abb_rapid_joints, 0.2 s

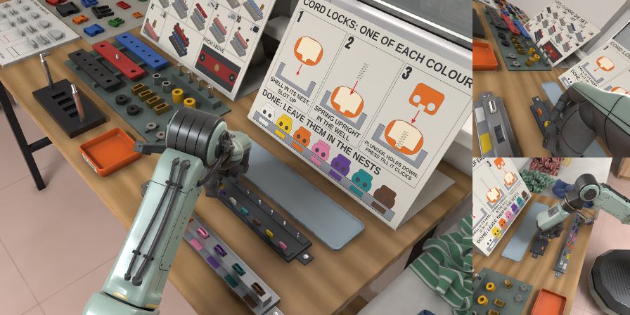R joints -5 20 101 4 -85 -6, 679 82 44, -1 -1 -100, 98 20 -1, 0, tips 23 45 128, 25 66 130, 8 53 78, -14 50 69. Torso joints 585. Base. Camera 162 -255 713, 62 36 -70, 49 -87 -1
MoveAbsJ [-4.7,19.8,101.3,3.8,-84.7,-6.0], vmax, fine, tool0;
g_MoveTo 0.0;
Set_thumb [22.6,45.0,128.4];
Set_index [25.2,66.4,130.4];
Set_middle [8.4,53.3,78.2];
Set_ring [-13.6,49.9,69.4];
Set_torso [585.3];
Set_base [0.0,0.0,0.0];

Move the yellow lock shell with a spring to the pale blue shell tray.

MoveAbsJ [1.9,25.2,91.8,17.2,-83.9,-25.6], vmax, fine, tool0;
Set_thumb [22.9,48.0,126.2];
Set_index [25.7,63.3,128.7];
Set_middle [8.4,53.4,78.1];
Set_ring [-13.6,50.0,69.3];
Set_base [-0.1,0.0,0.0];
